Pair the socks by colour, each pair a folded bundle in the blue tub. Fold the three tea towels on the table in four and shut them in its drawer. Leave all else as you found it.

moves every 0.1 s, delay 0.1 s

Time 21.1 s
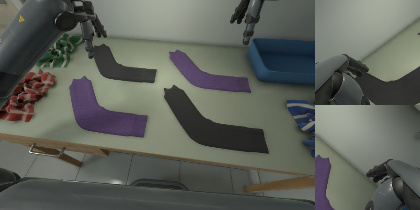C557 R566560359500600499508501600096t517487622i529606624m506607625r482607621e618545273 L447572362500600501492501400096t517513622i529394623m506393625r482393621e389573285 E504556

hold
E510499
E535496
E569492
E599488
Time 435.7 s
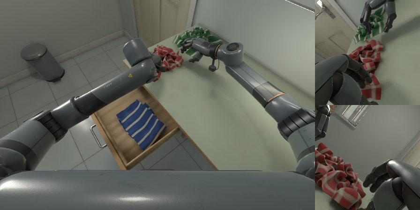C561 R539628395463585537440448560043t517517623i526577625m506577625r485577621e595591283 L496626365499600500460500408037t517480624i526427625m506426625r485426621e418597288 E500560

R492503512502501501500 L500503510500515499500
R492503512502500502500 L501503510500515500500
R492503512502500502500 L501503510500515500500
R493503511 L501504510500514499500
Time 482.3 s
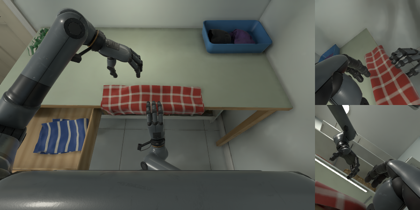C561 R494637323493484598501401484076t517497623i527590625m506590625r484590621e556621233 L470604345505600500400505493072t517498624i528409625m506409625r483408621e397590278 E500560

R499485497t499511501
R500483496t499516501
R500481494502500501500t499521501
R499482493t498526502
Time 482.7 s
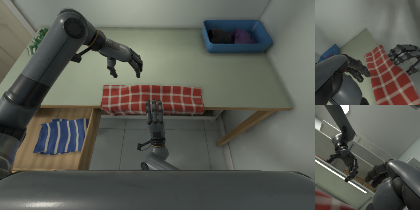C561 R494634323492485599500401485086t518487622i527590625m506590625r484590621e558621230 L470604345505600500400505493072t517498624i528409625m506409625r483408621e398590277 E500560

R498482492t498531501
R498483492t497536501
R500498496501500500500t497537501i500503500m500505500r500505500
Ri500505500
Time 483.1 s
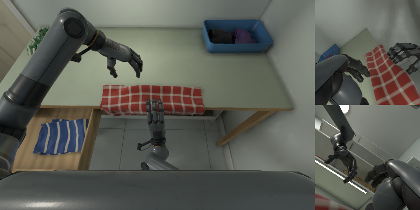C561 R494633322492485599501401485088t519486621i527590625m506590625r484590621e558621229 L470604345505600500400505493072t517498624i528409625m506409625r483408621e398589276 E500560

Rt497534500
Rt496532499
R500489496t496532499
R500489496t496533499
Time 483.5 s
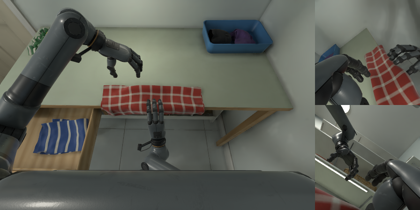C561 R494635323492487599501401487085t518493623i528594625m506595625r483594621e558621230 L470604345505600500400505493072t517498624i528409625m506409625r483408621e398590277 E500560

R500490496
R500491497t495534499
R500491497 L501498497
R500492497t495534499
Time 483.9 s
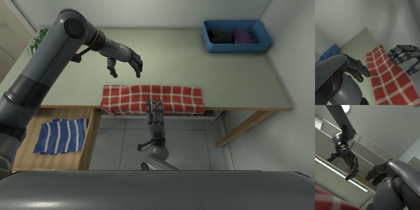C561 R494636323492486599501401486084t517494623i528594625m506595625r483594621e557621230 L470604345505600500400505493072t517498624i528409625m506409625r483408621e398590277 E500560

hold
R501493498t496534499
R501494498
R500494498t496534499
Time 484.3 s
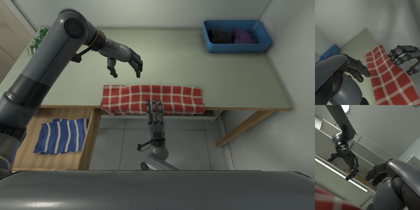C561 R494636323492486599501401486083t516495623i528594625m506595625r483594621e557621231 L470604345505600500400505493072t517498624i528409625m506409625r483408621e398590277 E500560

R500494499
R501494499t497534499
hold
R502494497
R502495495t498533499
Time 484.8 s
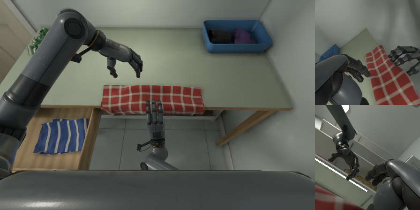C561 R494636323492486599502401486081t515497623i528594625m506595625r483594621e557621231 L470604345505600500400505493072t517498624i528409625m506409625r483408621e398590277 E500560

R502495493
R501493492
R501488491t498531500
R502492494t502493501
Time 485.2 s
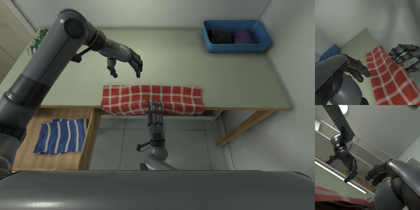C560 R494633321493484598501401484052t513526623i528595625m506595625r483594621e557621231 L470604345505600501400505493072t517498624i528409625m506409625r483408621e397590279 E500560

R501493500t503476501
R500496502t503475500
R499498500
Rt501493499
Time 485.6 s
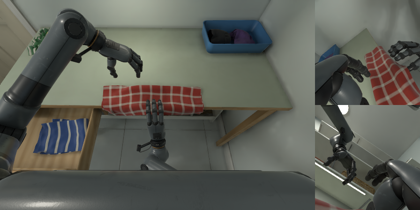C561 R494632321493484598501401484077t516501624i528595625m506595625r483594621e558621229 L470604345505600500400505493072t517498624i528409625m506409625r483408621e398590278 E500560

R500499499
hold
hold
hold
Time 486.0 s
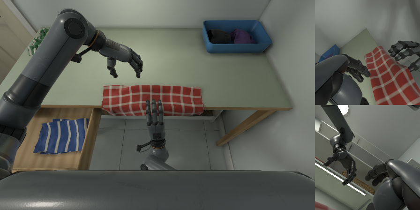C561 R494632321493484598501401484079t517499623i528595625m506595625r483594621e558621229 L470604345505600500400505493072t517498624i528409625m506409625r483408621e397590278 E500560

hold
hold
hold
hold
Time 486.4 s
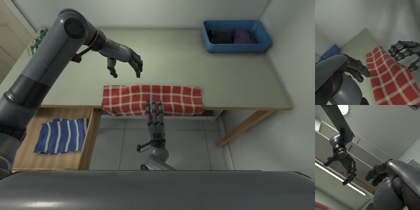C561 R494632321493484598501401484079t517499623i528595625m506595625r483594621e558621229 L470604345505600500400505493072t517498624i528409625m506409625r483408621e397590278 E500560

hold
hold
Rt500506500i500496500m500496500r500496500 L501499500
Rt500512500i499490500m500490500r501490500 L502500500
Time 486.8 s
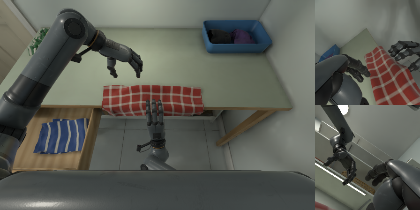C561 R494632321493484598501401484074t517502623i528592625m506593625r483592621e558621229 L470604345505600500400505493072t517498624i528409625m506409625r483408621e398590278 E500560

R500499501t500513500i499489500m500488500r501489500 L504500500500501500500
R500498501t500512500i499489500m500488500r501489500 L506500500500501501500
R500497501t500511500i499489500m500488500r501488500 L507501500500501501500
R500498500t500510500i499489500m500488500r501488500 L507501500
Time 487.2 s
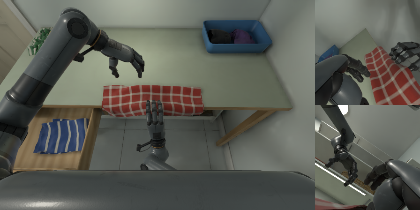C561 R494631321493484598501401484048t517515624i527580625m506579625r485579621e558621229 L472604345504600500400504494072t517498624i528409625m506409625r483408621e399590279 E500560

R500498500t500509500i499488500m500487500r501488500 L507501499500501501500
R500497501t500509500i499492500m500494500r501494500 L507501499
R500496501t500508500i499494500m500494500r501494500 L508501500500501500500
R500496501t500502499i500497499m500497499r501493500 L508502500500501500500
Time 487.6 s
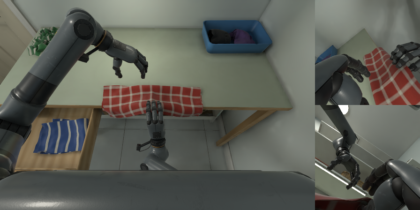C561 R494630322493484598501401484026t517525624i525568625m506568625r486568621e558621229 L475605345503600500400504495072t517498624i528409625m506409625r483408621e400590281 E500560

R500496501t501510497i499491498m500493498r501491500 L508502500500501501500
R500496501t500499500i500499500m500499500r500499499 L508502500500501501500
R500496501t501507499i500496500m500498500r500497499 L508502500
R500496501t500497502i500503501m500502501r500504500 L508503499500501500500
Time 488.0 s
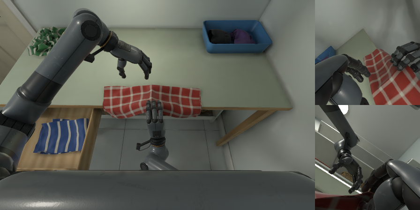C561 R494628322493484598501401484017t517530623i525563624m506564624r486562621e559621228 L479606345502600500400502497072t517498624i528409625m506409625r483408621e402590283 E500560

R500496501500501500500t500499501 L508503499500501501500
R500496501 L509502500500501501500
R500495502 L509503500
R500495502 L509503499500501500500
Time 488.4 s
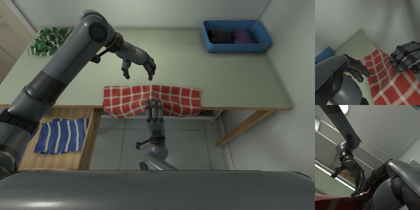C561 R494626323494484599501401484021t517528624i525565625m506565625r486565621e559621228 L483607345501600500400501498072t517498624i528409625m506409625r483408621e404590284 E500560

R500495502 L509503499
R500494502 L509504499
R500493502 L510505499500501501500
R500493502 L510505499
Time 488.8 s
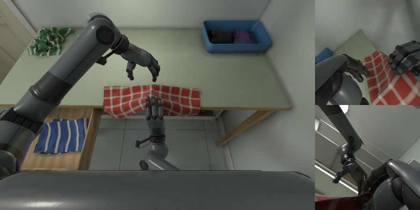C561 R494624324494484599501401484021t517528624i525565625m506565625r486565621e559620227 L487609344501600500400501499072t517498624i528409625m506409625r483408621e406591286 E500560

R500493502 L510505499
R500492502e505500501 L510505499
R500492503 L511506499500501500500
R500492503 L510506499
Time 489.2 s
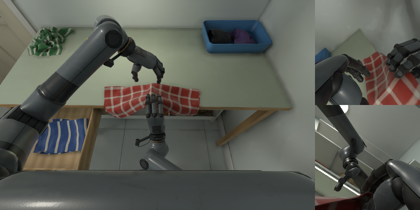C561 R494621325493484599500401484021t517528624i525565625m506565625r486565621e560620228 L491611344500600499400500500072t517498624i528409625m506409625r483408621e409592287 E500560

R500495502 L507504500
R500497501 L505502500
hold
R500499500
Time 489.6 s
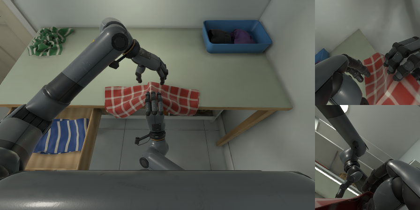C561 R494619326494484599500401484021t517528624i525565625m506565625r486565621e560620227 L493613344500600500400500500072t517498624i528409625m506409625r483408621e410592288 E500560

hold
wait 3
L500503500499500500500t500496500i500504500m500504500r500504500
L500507500496500500500m500505500
L500512500492500500500t500496500i500504500m500505500r500504500
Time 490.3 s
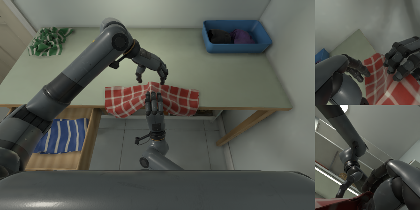C561 R494619326494484599501401484021t517528624i525565625m506565625r486565621e560620227 L493614344500600498400500500069t517496624i527411625m506410625r484410621e411592288 E500560

L499516501489500500500i500501500m500501500r500503500
L499519501488499500500t500489500i500506500m500503500
L499519500488499500500t500499500i500501500m500501500r500502500
L499519498490500500500t500490500i500506500m500504500
